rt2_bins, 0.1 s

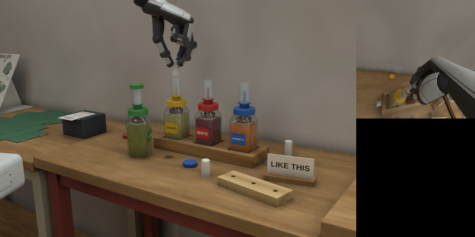R 608 -347 271, 4 -5 -100, 61 -79 6, 8, tips 21 52 176, 34 83 178, 8 80 177, -14 61 80, -31 59 72. Base. Camera -568 -695 393, 93 27 -24, 27 -96 -3

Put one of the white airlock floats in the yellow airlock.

0 128 128 128 128 127 128 255 128 128 128 128 128 128 128 128 128 128 128 128 128 128 128 128 128 128
